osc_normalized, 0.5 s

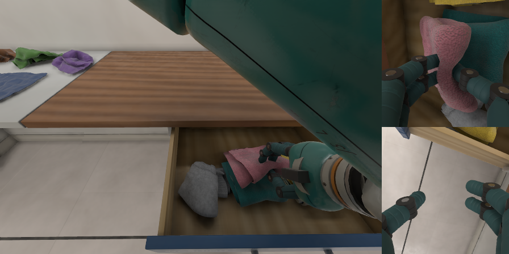R 305 -497 854, 13 24 -96, 91 35 21, 48, tips 0 -33 146, 12 32 147, -12 32 147. L 341 -175 766, 58 1 -82, -82 -1 -58, 7, tips 0 14 145, 12 -11 147, -12 -10 147. Base. Head 0 45. Camera 189 0 1037, 71 0 -71, 0 -100 0

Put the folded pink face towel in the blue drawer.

[0.000, 0.000, 0.000, 0.000, 0.000, 0.000, 0.24, 0.000, 0.000, 0.000, 0.000, 0.000, 0.000, 0.000, 0.000, 0.000, -0.072, -0.006, -0.138, -0.014, 0.167, -0.014, 1.00, 0.000, 0.000, 0.000, 0.000, 0.000, 0.000, 0.000, 0.000, 0.000, 0.000, 0.000, 0.000, 0.000, 0.000]
